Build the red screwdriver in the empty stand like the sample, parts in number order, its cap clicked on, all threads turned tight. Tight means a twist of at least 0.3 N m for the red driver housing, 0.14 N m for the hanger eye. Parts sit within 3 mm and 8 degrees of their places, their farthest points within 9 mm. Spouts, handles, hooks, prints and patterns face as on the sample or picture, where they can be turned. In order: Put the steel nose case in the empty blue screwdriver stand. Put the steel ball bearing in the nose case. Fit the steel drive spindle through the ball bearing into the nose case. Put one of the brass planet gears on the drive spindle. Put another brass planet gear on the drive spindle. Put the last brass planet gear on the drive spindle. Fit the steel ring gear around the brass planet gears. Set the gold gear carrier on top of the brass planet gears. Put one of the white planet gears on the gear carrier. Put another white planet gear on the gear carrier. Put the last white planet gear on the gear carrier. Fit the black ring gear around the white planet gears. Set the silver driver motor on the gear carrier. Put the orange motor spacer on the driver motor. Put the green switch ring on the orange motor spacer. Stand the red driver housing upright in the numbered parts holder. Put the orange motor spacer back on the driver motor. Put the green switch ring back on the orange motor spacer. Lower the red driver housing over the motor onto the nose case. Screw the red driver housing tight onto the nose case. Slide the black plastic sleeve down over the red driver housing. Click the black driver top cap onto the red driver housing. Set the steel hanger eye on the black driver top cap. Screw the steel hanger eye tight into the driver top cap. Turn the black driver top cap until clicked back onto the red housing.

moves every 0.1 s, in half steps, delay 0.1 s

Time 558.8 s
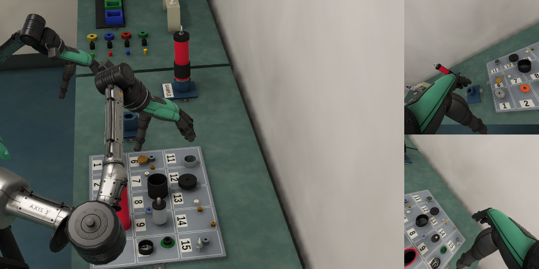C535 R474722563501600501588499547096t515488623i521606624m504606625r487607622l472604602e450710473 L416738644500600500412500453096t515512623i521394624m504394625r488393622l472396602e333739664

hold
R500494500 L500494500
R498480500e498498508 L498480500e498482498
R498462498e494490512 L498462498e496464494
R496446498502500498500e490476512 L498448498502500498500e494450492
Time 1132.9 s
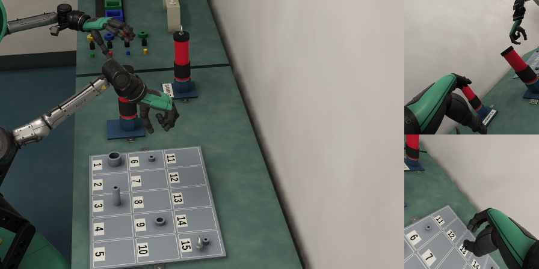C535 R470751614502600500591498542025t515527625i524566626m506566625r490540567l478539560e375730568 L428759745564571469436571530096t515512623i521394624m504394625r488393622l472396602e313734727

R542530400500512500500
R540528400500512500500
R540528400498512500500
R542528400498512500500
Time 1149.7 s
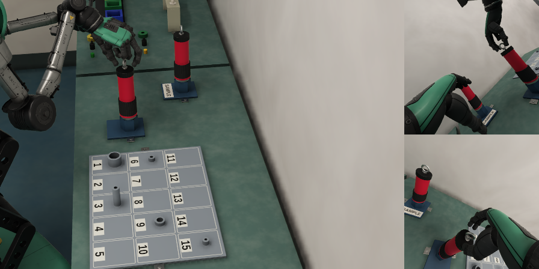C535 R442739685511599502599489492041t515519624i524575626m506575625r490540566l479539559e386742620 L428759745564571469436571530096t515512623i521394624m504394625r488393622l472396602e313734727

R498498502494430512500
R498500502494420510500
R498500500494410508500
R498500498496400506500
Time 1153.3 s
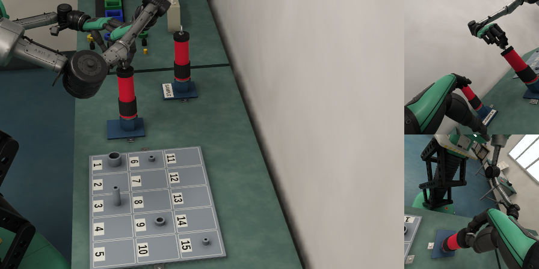C535 R441739684500600500405500531003t515538623i523555625m506556625r490541566l479540559e426707609 L428759745564571469436571530096t515512623i521394624m504394625r488393622l472396602e313734727

Rt500501500r500500497
Rt501502500m500498500r500500497l501501498
Rt501503499i500497499m500498499l501501498
Rm500498499r500500497l500501498
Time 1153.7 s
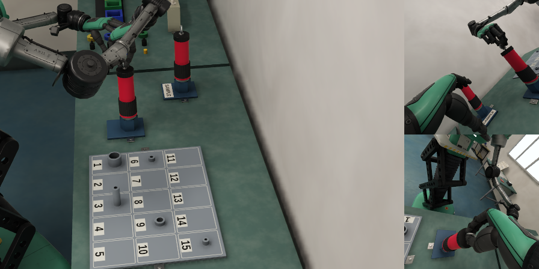C535 R441739684500600500405500531001t515539623i523555625m506555625r490540562l479540556e426707609 L428759745564571469436571530096t515512623i521394624m504394625r488393622l472396602e313734727

Rt501502500i500498500l500500498
Rt501501500m500499500r500501498l500500498
R500500500500504500500t501500500l500500499
R500500500500510500500r500501500l500500501e502494490
R500500500500520500500t501500500i500499500m499500500r500500501e501494478
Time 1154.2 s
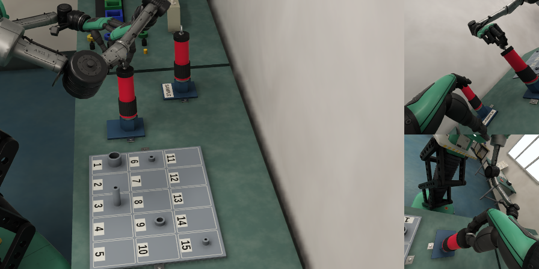C535 R441739684500600500406500533001t515538623i523554625m507555625r490541559l479541553e426707609 L428759745564571469436571530096t515512623i521394624m504394625r488393622l472396602e313734727

R500500500500532500500t501500500i500501500r500500502l500499502
R498502500500554500500t501500500r500500502
R498500500500580498500t501499500r500500502l501499502
R498500500500598498500m501500500r500500502e475508415
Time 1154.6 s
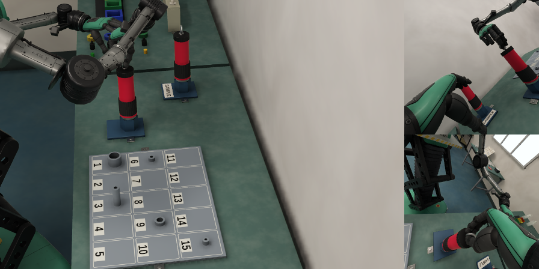C535 R440739684500600500419500559003t515537624i523555625m506556625r490541561l478540555e425707603 L428759745564571469436571530096t515512623i521394624m504394625r488393622l472396602e313734727

R498500502500606500500r500500502l500500502
R498500504500606500500t501502500i500499500m500499500l500500501
R498502504500606498500t501504499i500498499m500497499r500500499l500500499
R498502504500606498500r499500498l500501498
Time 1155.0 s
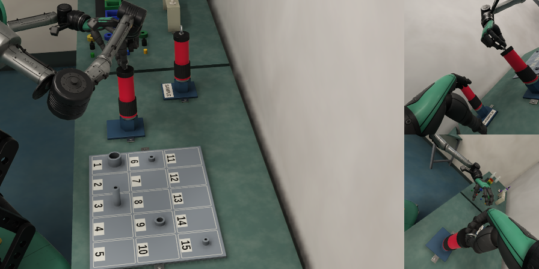C535 R440739685500600499480501598004t515537624i523554625m506557625r490541563l479539557e420707587 L428759745564571469436571530096t515512623i521394624m504394625r488393622l472396602e313734727

R500500504502608500500m500498499
R500500504502608500500t501501500r500500499
R502500504500606498500
R502500504500608498500
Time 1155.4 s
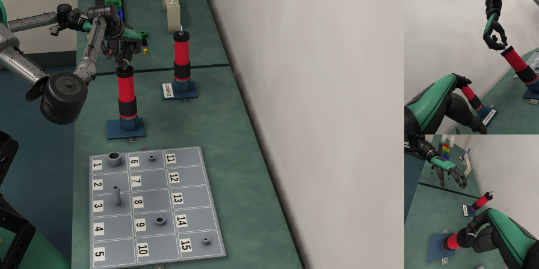C535 R440739685500600500552500585003t515537624i524554625m507556625r490541561l478540555e418706580 L428759745564571469436571530096t515512623i521394624m504394625r488393622l472396602e313734727

R504500504498608498500i500500501
R504500502498608500500e500550594
R504500502498608500500t501501500m500499500r500500501l501500501
R502500502498594500500e504522594
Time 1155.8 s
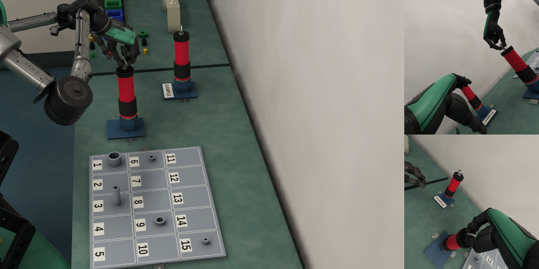C535 R441739686500600501596500527003t515537624i524554626m507556625r490541561l478540555e417716594 L428759745564571469436571530096t515512623i521394624m504394625r488393622l472396602e313734727

R498500506498568500500t501501500r500500502l501499501e536466561
R500500502496548500500t501500500i500501500m499500500l500499501e567406530
R506500496496542500500e567386520
R506500492498538500500t499500500r500500501l500500501e549402520
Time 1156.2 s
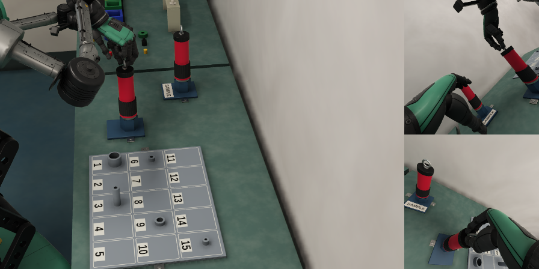C535 R441739687501600501598500481005t516536624i524554625m506556625r490541563l479539557e423711607 L428759745564571469436571530096t515512623i521394624m504394625r488393622l472396602e313734727

R504500494498532502500e531428521
R502500494498522502500e517456517
hold
Rr500500501l500500501
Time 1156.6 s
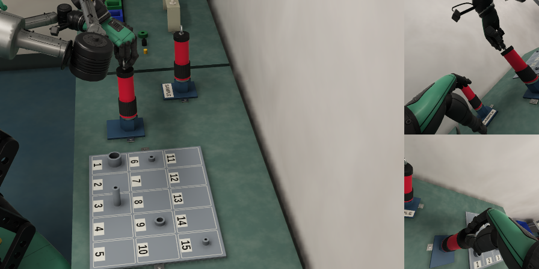C535 R442739686500600500593500463006t514534625i524555626m506556625r490541564l479539558e431695611 L428759745564571469436571530096t515512623i521394624m504394625r488393622l472396602e313735727

hold
hold
R498498502500486500500t500501500
R498498502500470500500t501500500r500500499l500500499
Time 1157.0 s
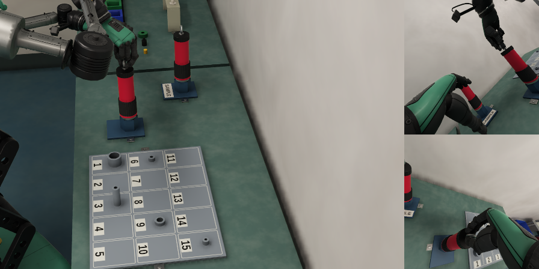C535 R442739686500600500593500463006t514535625i524555626m506557625r490541565l478539558e431695611 L428759745564571469436571530096t515512623i521394624m504394625r488393622l472396602e313734727

R498498500500452500500t500499500i500501500m500501500
R498498498500440500500t500497500i500502500m500502500
R496498498500428502500t500495500i500507500m500505500r500500501l500500501e497472430
R496500498500418502500t500491500i500512500m500510500
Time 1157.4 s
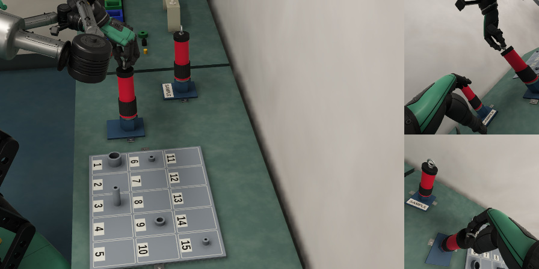C535 R441739686500600500600500498009t514533625i524556625m506558625r490541564l478539558e431693604 L428759745564571469436571530096t515512623i521394624m504394625r488393622l472396602e313734727

R496500498502414502500t500487500i500515500m500514500r500500502l501500501
R496500498502414502500t500490500i500512500m500512500l501500501
R498498498502422502500r500499501
R498498498502430500500
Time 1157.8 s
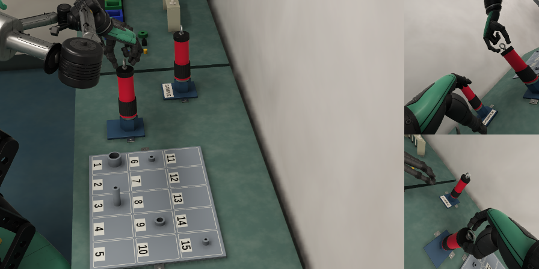C535 R441739686500600499584500555037t514520625i524573625m506573625r490541566l479539559e428687588 L428759745564571469436571530096t515512623i521394624m504394625r488393622l472396602e313734727

R498500498502430502500t501500500
R498500498502430502500
R500498498502444502500
R500498498502464500500
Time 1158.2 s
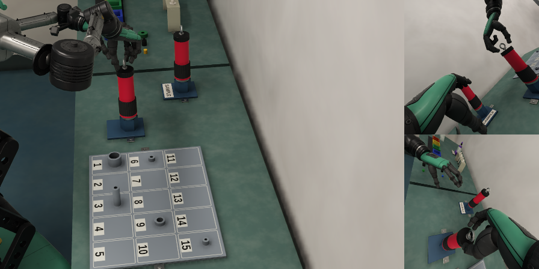C535 R440739686500600500548500588039t515520625i524574625m506574625r490540566l479539559e425684579 L428759745564571469436571530096t515512623i521394624m504394625r488393622l472396602e313734727

R502500498502484500500
R500500500
hold
hold
hold
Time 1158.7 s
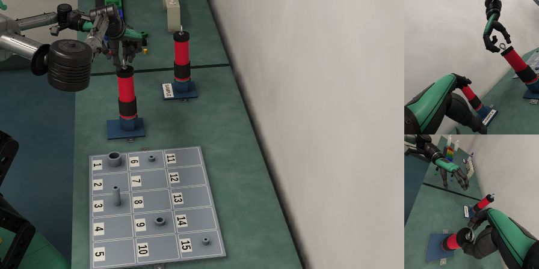C535 R440739685500600501538499592039t515520625i524574625m506574625r490540566l479539559e424683578 L428759745564571469436571530096t515512623i521394624m504394625r488393622l472396602e313734727

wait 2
R500500500498464502500
R500500500498428502500
R502498500502410500500
R500498498502410500500e513502526
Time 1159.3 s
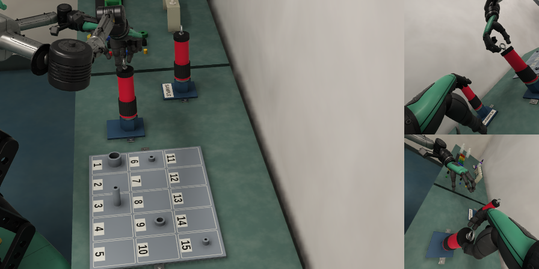C535 R440739685500600499516501599039t515520625i524574625m506574625r490540566l479539559e425683578 L428759745564571469436571530096t515512623i521394624m504394625r488393622l472396602e313734727

R500498496502410502500
R500498496502408502500
R502500496502408502500
R502500498500410500500
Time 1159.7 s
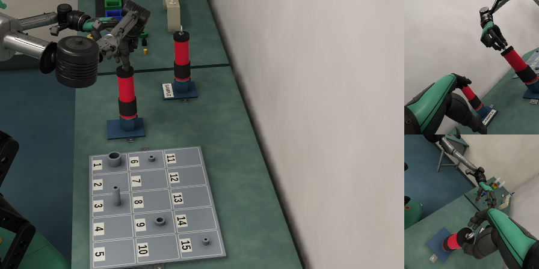C535 R440739685500600500454500589039t515520625i524574625m506574625r490540566l479539559e428685586 L428759745564571469436571530096t515512623i521394624m504394625r488393622l472396602e313735727

R502498498500414500500
R502498498500422500500
R500500498500442500500e510500554
R500500500500464500500
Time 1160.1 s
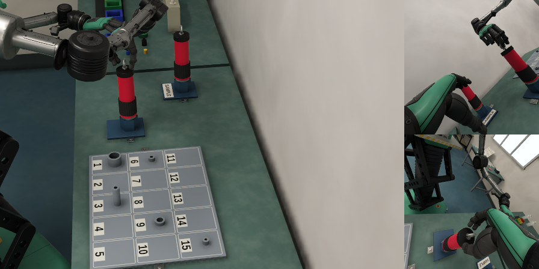C535 R441739684500600500412499547039t515520625i524574625m506574625r490540566l479539559e431688600 L428759745564571469436571530096t515512623i521394624m504394625r488393622l472396602e313734727

R500498500500482498500
hold
hold
hold
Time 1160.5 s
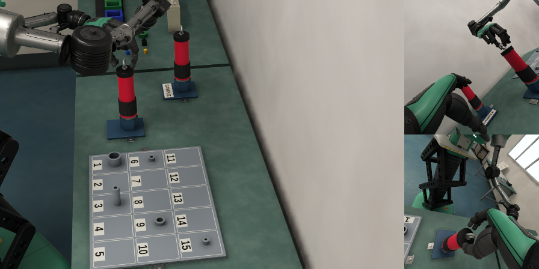C535 R441739684500600500405500531039t515520625i524574625m506574625r490540566l479539559e432688604 L428759745564571469436571530096t515512623i521394624m504394625r488393622l472396602e313735727

R500500500
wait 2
R500500500t500506500i500494500m500495500
R500500502t500512500i500489500m500489500
Rt500513500i500488500m501488500
Rt500511500i500489500m500488500
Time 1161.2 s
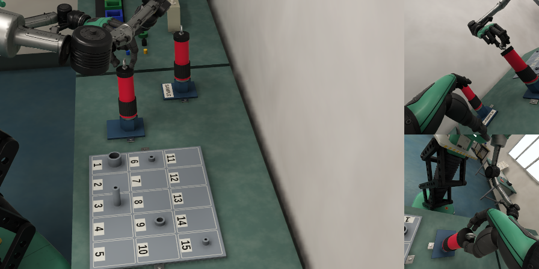C535 R441739684500600500405500531028t515526625i524568626m506569625r490540566l479539559e432688604 L428759745564571469436571530096t515512623i521394624m504394625r488393622l472396602e313735727

R500500500t501511497i499494498m500495498r500500499l500500499
Rt500501500i500498500m500498500r499500500l500500501
Rt500505498i500497499m500497499l500499500
Rt501513495i499492498m500492497r500501498l500500498
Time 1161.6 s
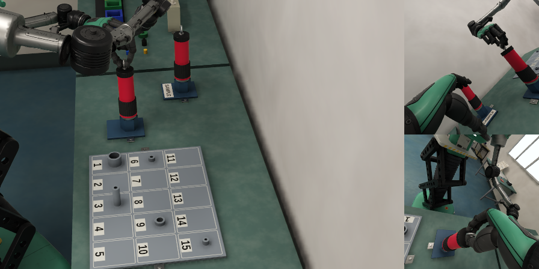C535 R441739684500600500405500531006t516537624i523558625m506559625r490540565l479539559e432688605 L428759745564571469436571530096t515512623i521394624m504394625r488393622l472396602e313735727

Rt501511496i499494498m500494497r500500497l501500497
Rt501506498m500496498r500500497
R500498500500506500500i499496499r500500497l501501497
R500498500500514500500t503506498m499497499r500500497
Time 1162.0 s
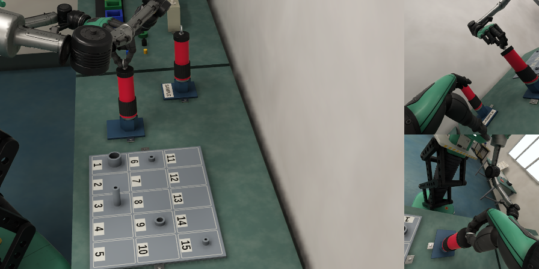C535 R441739684500600500405500531000t514542622i523555624m507555623r490540563l479539557e432688605 L428759745564571469436571530096t515512623i521394624m504394625r488393622l472396602e313735727

R498500498500526500500r500500497l500500498
R498500500500542500500t503505498r500501497l500500498
R498500500500568500500t502504499m500498499l500500498
R498500500500590500500r500501497l500501498
